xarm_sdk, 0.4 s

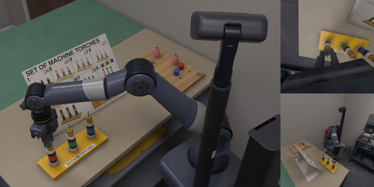R 366 520 151, 0 1 -100, 67 -74 0, 21. Base. Camera -514 693 1147, 62 -40 -67, -54 -84 0
arm.set_servo_cartesian([366.1, 520.1, 150.7, -179.8, -0.5, 42.4])
arm.set_gripper_position(160)
base.move(0.0, 0.0, 0.0)

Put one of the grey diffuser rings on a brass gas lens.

arm.set_servo_cartesian([366.3, 520.3, 148.3, -179.8, -0.5, 42.4])
arm.set_gripper_position(245)
base.move(0.0, -0.1, 0.0)
